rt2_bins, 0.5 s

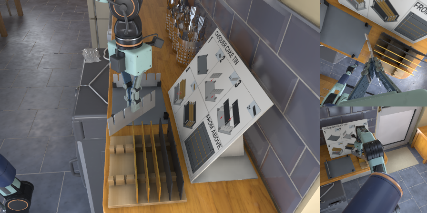R 574 -26 143, 4 0 -100, 66 -75 2, 2. Base. Camera 551 -622 604, 13 78 -62, 99 -13 5

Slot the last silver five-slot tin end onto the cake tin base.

0 138 163 128 130 126 57 255 128 128 128
